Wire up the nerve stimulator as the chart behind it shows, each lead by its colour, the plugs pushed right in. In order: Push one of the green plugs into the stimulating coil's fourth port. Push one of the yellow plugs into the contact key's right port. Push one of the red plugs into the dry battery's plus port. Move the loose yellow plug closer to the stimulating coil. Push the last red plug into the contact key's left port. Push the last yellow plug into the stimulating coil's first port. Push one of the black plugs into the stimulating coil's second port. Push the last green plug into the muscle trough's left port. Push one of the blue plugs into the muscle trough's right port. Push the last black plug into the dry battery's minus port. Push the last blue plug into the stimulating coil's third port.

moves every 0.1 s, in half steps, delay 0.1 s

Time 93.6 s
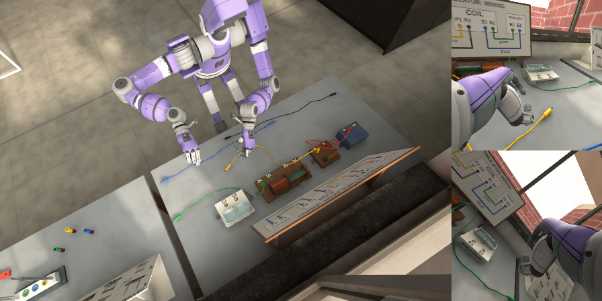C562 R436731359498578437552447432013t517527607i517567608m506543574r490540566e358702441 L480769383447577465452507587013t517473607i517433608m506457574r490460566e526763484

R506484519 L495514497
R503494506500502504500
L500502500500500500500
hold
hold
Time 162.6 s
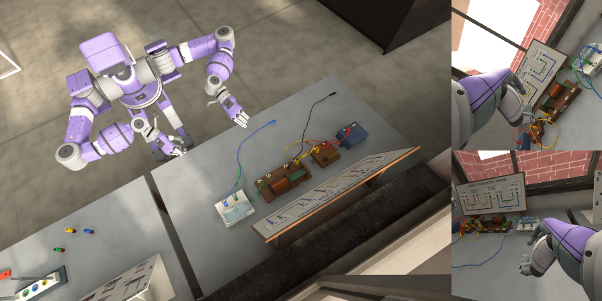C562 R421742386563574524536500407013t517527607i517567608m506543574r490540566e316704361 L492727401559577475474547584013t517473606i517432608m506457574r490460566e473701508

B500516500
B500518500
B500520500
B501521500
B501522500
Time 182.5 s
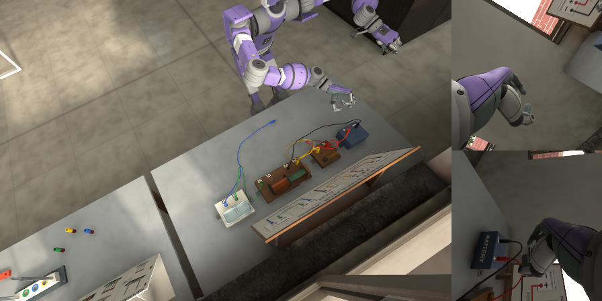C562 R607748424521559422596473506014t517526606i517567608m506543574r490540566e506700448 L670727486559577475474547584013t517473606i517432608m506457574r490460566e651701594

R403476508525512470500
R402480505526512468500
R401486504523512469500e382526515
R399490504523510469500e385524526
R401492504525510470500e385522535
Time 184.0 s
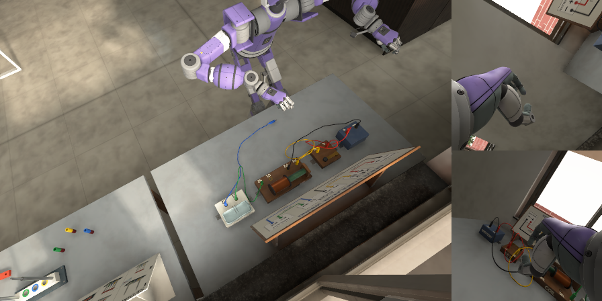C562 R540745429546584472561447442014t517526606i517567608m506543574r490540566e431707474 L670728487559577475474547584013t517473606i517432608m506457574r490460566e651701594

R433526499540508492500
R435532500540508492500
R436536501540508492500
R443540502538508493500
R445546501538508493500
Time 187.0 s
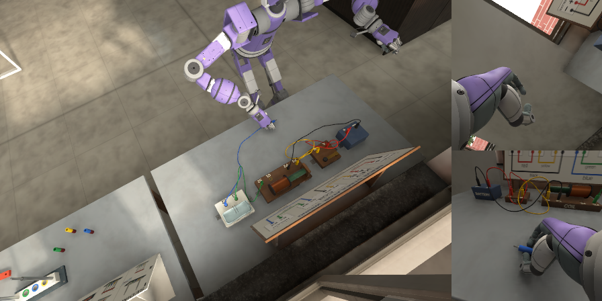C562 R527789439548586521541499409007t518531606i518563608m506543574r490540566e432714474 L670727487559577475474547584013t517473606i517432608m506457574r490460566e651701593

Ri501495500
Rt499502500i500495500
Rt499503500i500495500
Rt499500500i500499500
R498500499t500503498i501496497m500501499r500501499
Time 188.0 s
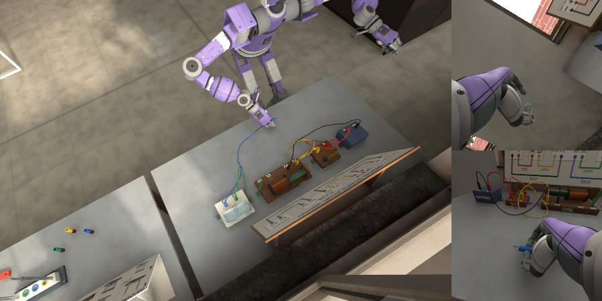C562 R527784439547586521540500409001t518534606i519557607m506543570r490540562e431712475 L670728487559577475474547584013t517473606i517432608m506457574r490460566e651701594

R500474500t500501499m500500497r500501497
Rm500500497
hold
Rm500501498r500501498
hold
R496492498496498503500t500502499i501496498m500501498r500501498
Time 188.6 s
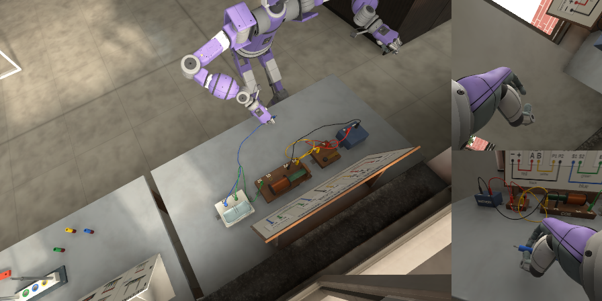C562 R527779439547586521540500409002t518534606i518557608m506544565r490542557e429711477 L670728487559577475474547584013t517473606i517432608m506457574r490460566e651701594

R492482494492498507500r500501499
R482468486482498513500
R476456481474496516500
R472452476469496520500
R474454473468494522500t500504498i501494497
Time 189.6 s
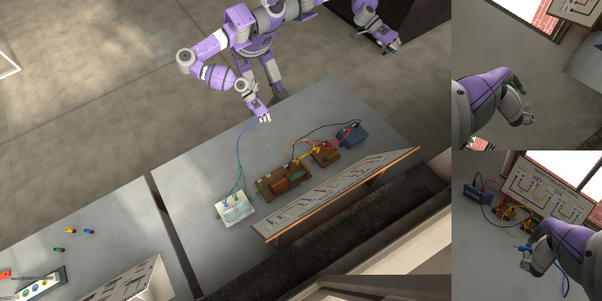C562 R515763426520596482550474418002t518534606i519557608m506545563r490543556e425706482 L670728487559577475474547584013t517473606i517432608m506457574r490460566e651701594

R477474458467494521500
R477478454466496523500
R479480453466496523500
R480482451466494523500
R480484451466494523500
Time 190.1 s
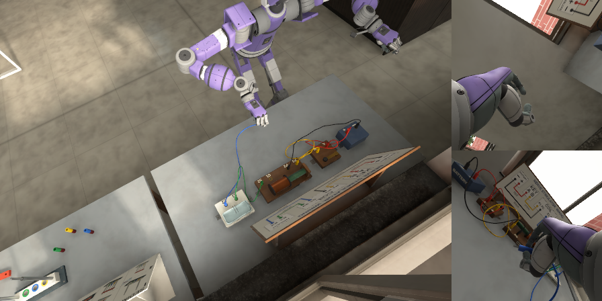C562 R509756414504589454560462430002t518534606i519557608m506545563r490543556e425706483 L670728487559577475474547584013t517473606i517432608m506457574r490460566e651701594

R481488450466494523500
R483490446468494522500
R482492434471494525500
R483494424474492527500t500505498
R487500408479492532500e528504460
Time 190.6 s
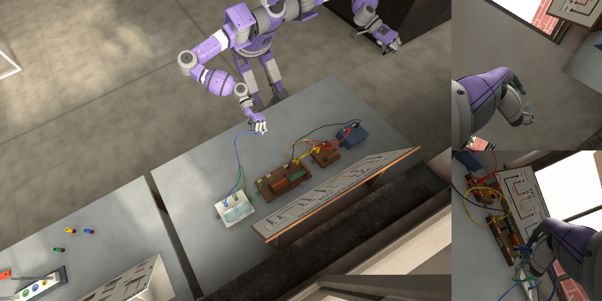C562 R504753398490572432573459445002t518534606i519557608m506545563r490543556e427707480 L670727487559577475474547584013t517473606i517432608m506457574r490460566e651701594

R491506396482490534500t500506497i501493497e538502452
R502510393486490536500t500507496i501492496
R511524393490490536500t501509496i502491496
R526534398490490536500t501510495i502490495
R539544403490490536500i502489494
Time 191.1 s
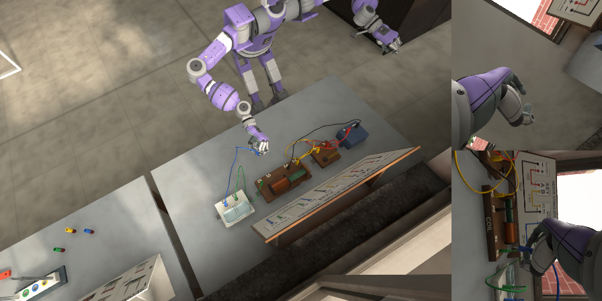C562 R503755371476557422587477457001t518534606i519556608m506545563r490543556e438709468 L670727487559577475474547584013t517473606i517432608m506457574r490460566e651701594

R553550420490492531500t501511495
R562552433492494528500e600522446
R555546452494496520500i501490494
R541532469496496512500
R522522489
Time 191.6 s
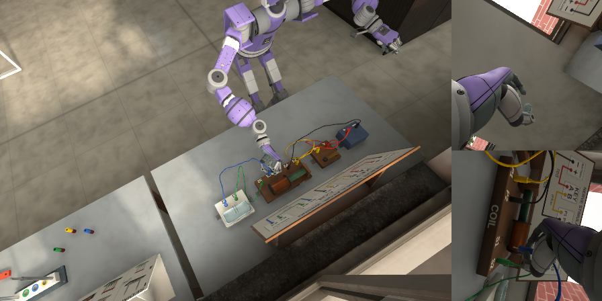C562 R516766353469545416593496463001t517534606i519556608m506545563r490543556e461714453 L670728486559577475474547584013t517473606i517432608m506457574r490460566e651701594

Rt502510495i502491495m500500499
R502502501t501506497i501494497
Rt501505498i501496498
hold
R502506501
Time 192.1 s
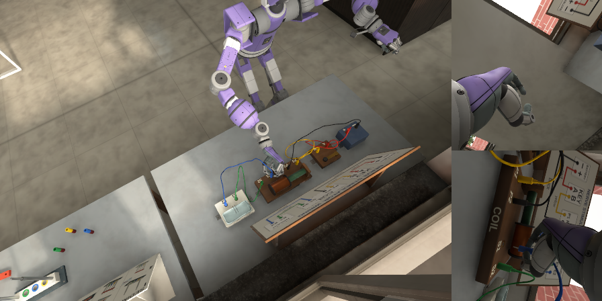C562 R518768352469544416593496464002t518534606i519557608m506545562r490543556e464716452 L670728486559577475474547584013t517473606i517432608m506457574r490460566e651701594

R500514500501502498500
R499520502502502496500
R497524501
R499522502
R499520502
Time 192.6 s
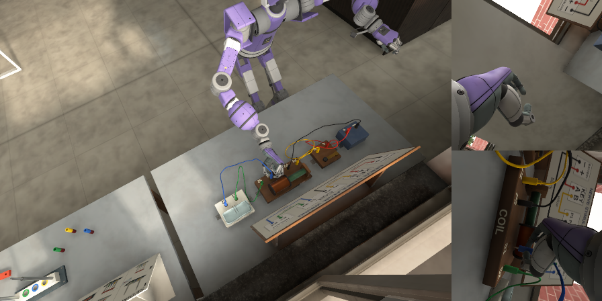C562 R517772352469546417593495463002t518534606i519557608m506545562r490543556e465718452 L670728487559577475474547584013t517473606i517432608m506457574r490460566e651701594

R500512500
R500510500
hold
hold
Rt502506497i501494497
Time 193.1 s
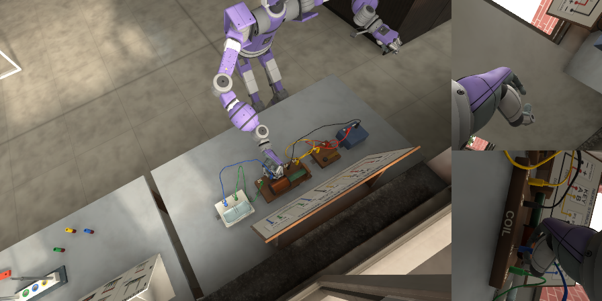C562 R517774353469546417593495463002t517534606i519557608m506545562r490543556e466721453 L670727487559577475474547584013t517473606i517432608m506457574r490460566e651701594

Rt502507496i501493496
Rt502509495i502491495m500500501
R498504499t503516491i503484490m500500502r500500501
R498508499t504525484i505477483
R498514499t504528480i505475479
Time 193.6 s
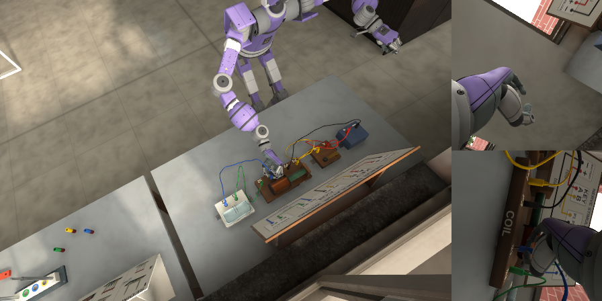C562 R517775352469546417593495463001t518534606i519556608m506545564r490543557e466721453 L670728487559577475474547584013t517473606i517432608m506457574r490460566e651701594

R500518500501500498500i506474479m500500499r500500499
R498522499
R497520501
R499524502t506527480
R497528501
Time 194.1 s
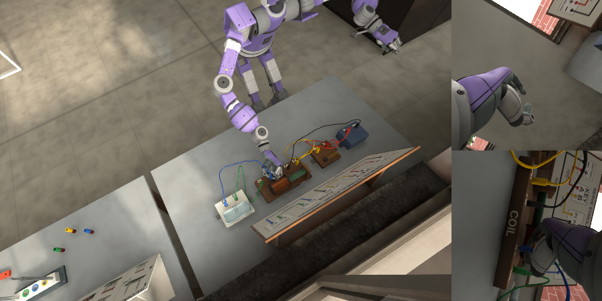C562 R517776352469546416593494463000t516536606i519557608m506545563r490543556e466723453 L670727487559577475474547584013t517473606i517432608m506457574r490460566e651701594

R497532501
R497534501
hold
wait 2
R498518499
R500510500
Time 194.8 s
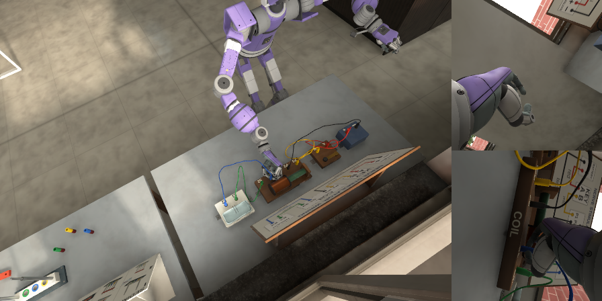C562 R517778352470546416593493463000t515536605i518557608m506545563r490543556e467724453 L670727487559577475474547584013t517473606i517432608m506457574r490460566e651701594

R500502500
R500496500
R500494500
hold
Rt505524483i506476482m500501499r500501499
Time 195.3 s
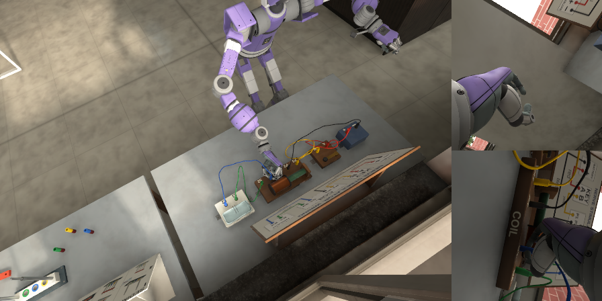C562 R517778352470546417593495463000t516536606i519557608m506545563r490543556e466723453 L670728486559577475474547584013t517473606i517432608m506457574r490460566e651701594

Rt504522485i505477484
Rt503519488i504481487
Rt501507497i501493497m500499500r500499501
R500498500t500499500i499500500m500499501
Ri500501500
Rt500499499i500502499
Rt500498499i500502499
Rt500495500i500506499m500500502r500500501
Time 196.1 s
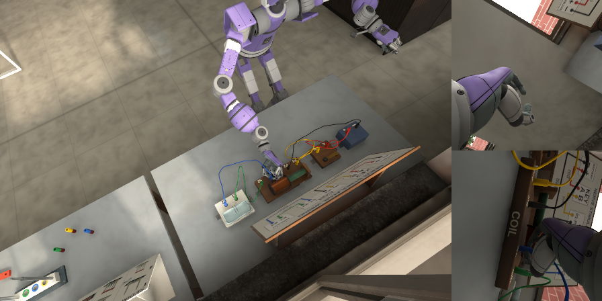C562 R517777353469546417593495463003t517534606i518559609m506545563r490543556e466723453 L670727487559577475474547584013t517473606i517432608m506457574r490460566e651701594

Rt500491501i499510499m500499506r500499505
Rt500495500i498510499m500499507r500497506
Rt500498500i498509500m500499507r500498507
Ri498508500m500500502r500499505
Ri499507501m500500503
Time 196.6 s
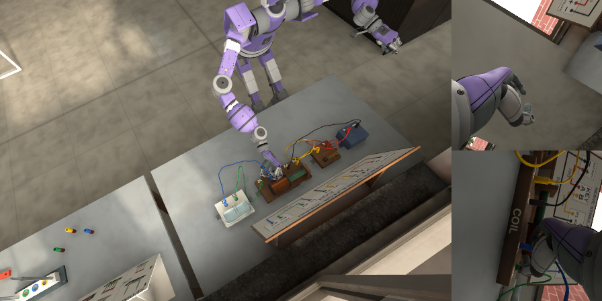C562 R515777352469546417593495463013t517526606i518565607m506543570r490540562e465723453 L669727486559577475474547584013t517473606i517432608m506457574r490460566e651701593

R513498505i499507501m500500504
R516492513m500500504r500500501
R520484522m500501505
R524464535502500496500i499506501m500501502e479468501
R516448542503504495500i499502501e469458504
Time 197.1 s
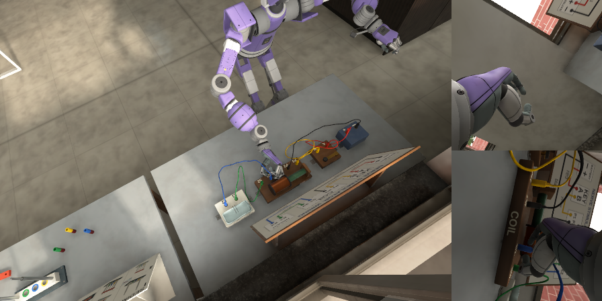C562 R517775354470546416593494463015t517526606i517570607m506543575r490540566e464722453 L670727487559577475474547584013t517473606i517432608m506457574r490460566e651701594

R512428551505508487500i500497500m500500499e460456508
R512418558507512479500i501495500e457462513
R512414563508514472500e454464519
R511414569509514471500i500497500e458468519
R509418573509516471500
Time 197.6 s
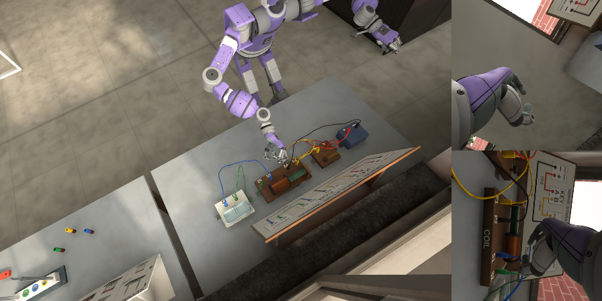C562 R521758368471553421588483456015t517526606i517568608m506544575r490540566e454712456 L670727487559577475474547584013t517473606i517432608m506457574r490460566e651701594

R508420576510516469500
R507426581510516469500
R506432584510516469500
R506434587510516469500
R506438589510516469500
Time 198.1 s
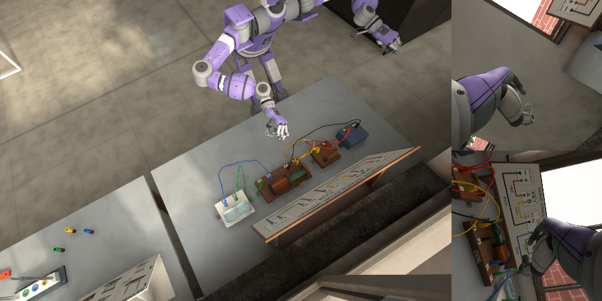C562 R523739388477566429574465443014t517526606i517567608m506544575r490540566e445707461 L670728487559577475474547584013t517473606i517432608m506457574r490460566e651701594

R503450585510516472500e485482510
R499462579509514473500
R497478557507512479500
R499494533505508487500
R499500515504504493500
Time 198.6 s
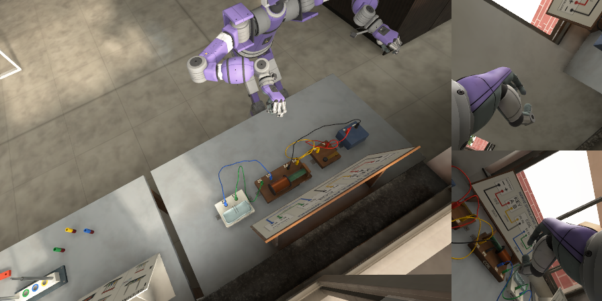C562 R524728409486576436557454432014t517526606i517567608m506544575r490540566e441703464 L670728487559577475474547584013t517473606i517432608m506457574r490460566e651701594

R500500504
hold
hold
hold
hold
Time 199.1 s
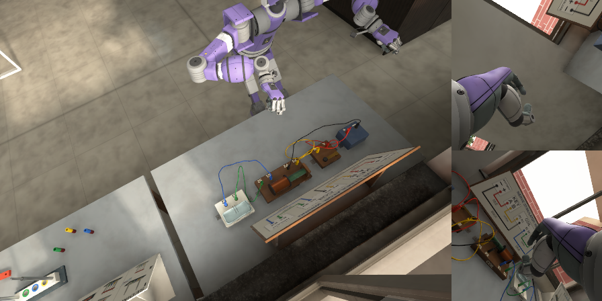C562 R524728411487577438554453430014t517526606i517567608m506544575r490540566e441704465 L670728487559577475474547584013t517473606i517432608m506457574r490460566e651701594

hold
hold
hold
hold
hold
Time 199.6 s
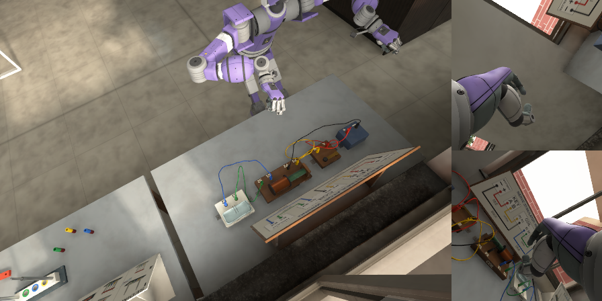C562 R524728411487577438554453430014t517526606i517567608m506544575r490540566e441704465 L670727487559577475474547584013t517473606i517432608m506457574r490460566e651701594

done
